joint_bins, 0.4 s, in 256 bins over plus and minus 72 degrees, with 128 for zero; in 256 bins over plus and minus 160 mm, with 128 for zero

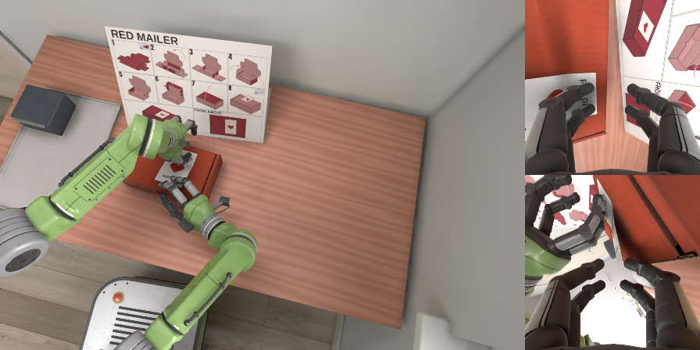R joints 33 -13 22 84 113 -112 156, 486 -174 123, 52 82 -24, -49 6 -87, 27, tips 18 -19 146, 18 24 146, -18 19 146, -18 -19 147. L joints -38 46 6 44 141 93 4, 629 -177 101, 36 -5 -93, 92 -12 37, 47, tips 19 28 146, 18 -34 148, -18 -35 148, -18 28 147. Torso joints 718. Base. Camera 299 -438 981, 29 4 -96, 15 -99 1

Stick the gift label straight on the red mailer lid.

144 133 132 124 135 117 137 48 128 128 128 128 119 128 128 128 128 128 128 128 125 109 140 147 121 144 122 101 128 128 128 128 131 127 128 132 127 128 128 128 128 128 128 128
